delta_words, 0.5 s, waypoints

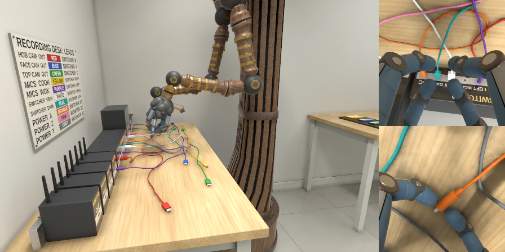R -230 436 1540, 0 100 0, -98 0 19, 23, tips 0 -21 162, 144 0 160, 0 21 162, -146 0 157. L -201 307 1176, -42 91 3, 75 37 -55, 33, tips 0 26 179, 26 0 179, 0 -26 178, -26 0 179. Base. Camera 436, -1 25 97, 100 3 0

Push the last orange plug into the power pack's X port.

R right 1 down 3 away 1 tipaway 0 close 12t500507501i503500497m500493501r500500500 L right 0i500500500m500500500r500500500 B500500500
